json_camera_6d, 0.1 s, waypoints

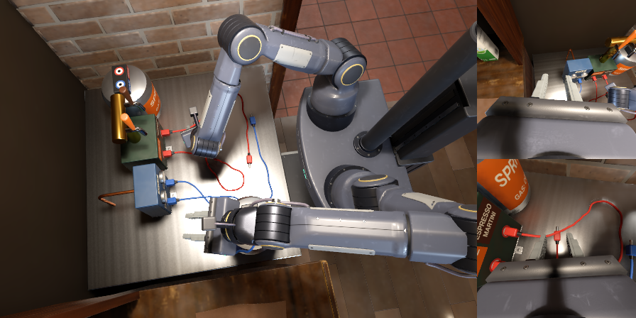R -149 -114 1135, -25 -34 91, 92 -39 10, 40. L -106 150 723, -76 14 63, 8 -95 30, 34. Base. Camera 1142, -1 -30 -95
{"right": {"position": [-0.149, -0.114, 1.135], "rotation": [-0.320, -0.856, -0.405, 0.915, -0.390, 0.102], "gripper": 0.040}, "left": {"position": [-0.106, 0.150, 0.723], "rotation": [-0.642, -0.283, -0.712, 0.083, -0.950, 0.303], "gripper": 0.034}, "base": [0.000, 0.000, 0.000]}

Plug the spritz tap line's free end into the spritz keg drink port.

{"right": {"position": [-0.150, -0.110, 1.159], "rotation": [-0.310, -0.862, -0.402, 0.920, -0.378, 0.101], "gripper": 0.041}, "left": {"position": [-0.106, 0.150, 0.723], "rotation": [-0.642, -0.283, -0.712, 0.083, -0.949, 0.303], "gripper": 0.034}, "base": [0.000, 0.000, -0.001]}
